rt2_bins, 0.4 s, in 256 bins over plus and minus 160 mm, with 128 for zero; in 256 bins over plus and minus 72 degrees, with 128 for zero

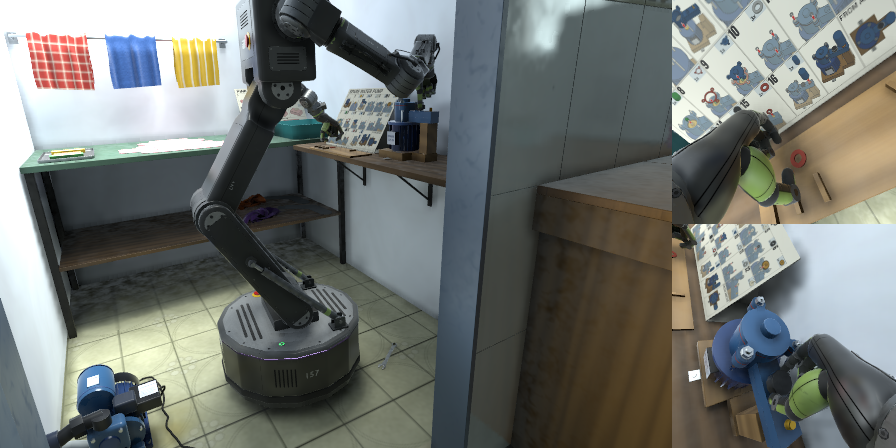R 559 27 960, 0 0 -100, 59 80 0, 18, tips 15 23 124, 15 68 125, 7 45 63, -10 43 56, -22 42 51. L 381 479 792, -1 1 -100, -99 -15 0, 23, tips 16 -21 106, 17 -73 107, 6 -44 74, -10 -41 66, -21 -39 60. Base. Camera -316 -1296 1027, 35 88 -32, 93 -38 -3

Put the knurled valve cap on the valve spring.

0 128 128 127 128 128 118 247 128 128 128 128 128 128 128 128 128 128 128 128 128 128 128 128 128 128 128 128 128 195 128 128 128 128 128 128 128 128 128 128 128 128 128 128 128 128 128 128
